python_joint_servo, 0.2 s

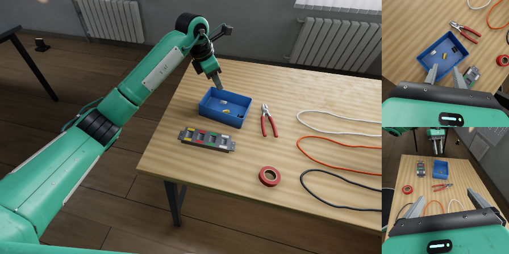R joints 21 61 13 101 -72 86 -65, 550 -448 278, 44 72 -53, 89 -28 36, 110. L joints 64 6 -44 76 -120 96 -21, 698 -43 162, 13 -42 -90, -95 -31 1, 38. Torso joints 579. Camera 133 4 567, 66 5 -75, 8 -100 0
right.servo_j([0.371, 1.063, 0.233, 1.768, -1.257, 1.503, -1.129])
right.gripper.move(0.110)
left.servo_j([1.122, 0.104, -0.763, 1.327, -2.098, 1.673, -0.366])
left.gripper.move(0.038)
torso.move(0.579)

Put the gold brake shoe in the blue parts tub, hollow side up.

finish()
